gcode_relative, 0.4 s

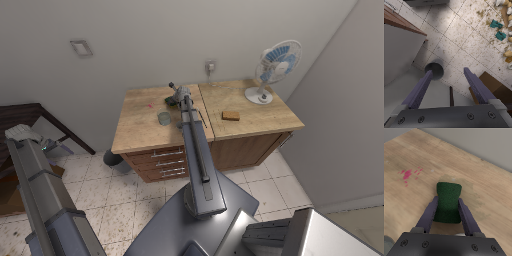R 615 -531 893, 67 -12 -73, -18 -98 0, 47. L 793 170 830, 0 0 -100, 0 100 0, 80. Camera 10 -58 1524, 41 -47 -78, -76 -65 0

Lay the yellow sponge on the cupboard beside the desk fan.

T1 G91 G1 X-2.6 Y-15.6 Z18.7 A-1.2 B-6.3 C-0.4 S45.6
